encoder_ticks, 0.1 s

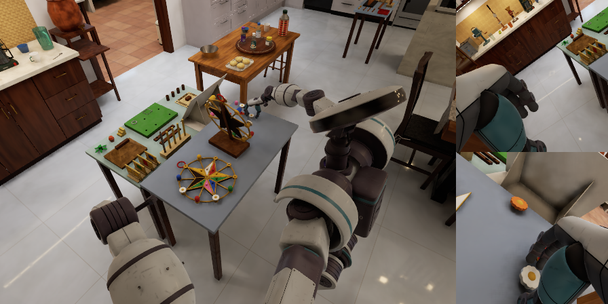R joints 77 48 -93 29 138 -36 -57, 819 -682 826, 6 2 -100, 98 18 6, 52, tips 21 22 153, 34 94 155, 9 94 155. L joints 77 108 -46 118 96 -66 15, 463 582 1334, 4 0 -100, -100 0 -4, 50, tips 21 -23 153, 34 -93 155, 9 -93 155. Torso joints 548. Base. Camera -61 690 2085, 44 -54 -71, -79 -62 -2
2923,2598,993,2374,3621,1639,1402,52,21,22,153,34,94,155,9,94,155,2923,3279,1519,3386,3144,1296,2221,50,21,-23,153,34,-93,155,9,-93,155,548,0,0,2048

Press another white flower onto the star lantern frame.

2924,2597,993,2371,3621,1638,1401,45,21,27,153,34,90,155,9,90,155,2923,3279,1519,3386,3144,1296,2221,51,21,-22,153,34,-93,155,9,-93,155,548,0,0,2048
